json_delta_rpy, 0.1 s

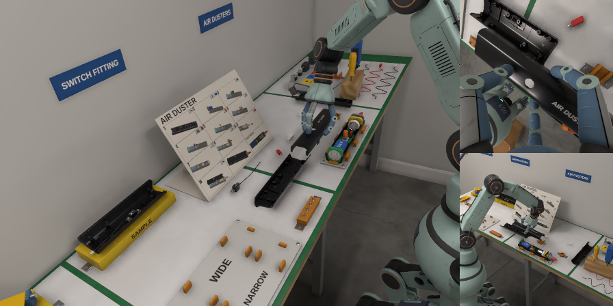R 423 -22 920, -10 42 -90, 21 -88 -43, 65, tips 0 -48 146, 33 15 148, -34 15 148. Base. Camera -134 789 1498, 65 -52 -55, -68 -72 -12

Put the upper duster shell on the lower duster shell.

{"arm": {"position": {"x": -8.0, "y": -25.5, "z": -0.4}, "grip": 0.35}}
